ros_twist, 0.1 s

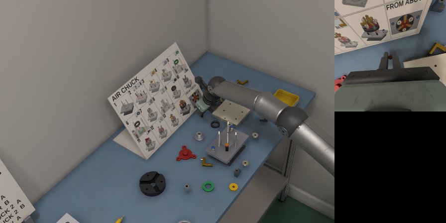R 840 125 37, 42 8 -90, 20 -98 0, 11. Base. Camera -197 790 1256, 64 -31 -70, -51 -85 -9

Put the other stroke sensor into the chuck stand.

twist: {linear: {x: 0.000, y: 0.000, z: 0.000}, angular: {x: 0.00, y: 0.00, z: 0.00}}
gripper: {position: 0.000}
cmd_vel: {linear: {x: 0.000, y: 0.000}, angular: {z: 0.00}}
